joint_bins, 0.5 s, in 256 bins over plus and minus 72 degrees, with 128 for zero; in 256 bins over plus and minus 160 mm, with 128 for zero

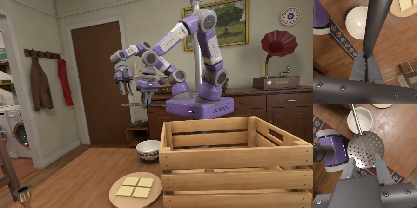R joints 10 34 31 91 -18 60 -65, 490 -52 338, 0 37 -93, 100 0 0, 40. L joints 0 27 8 105 -20 44 -65, 476 121 283, 11 -18 -98, 99 10 10, 8. Torso joints 264. Camera 826 800 418, -51 -84 -17, -84 53 -9

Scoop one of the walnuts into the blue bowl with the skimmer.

159 110 129 141 138 131 97 109 126 105 112 142 114 147 154 0 128
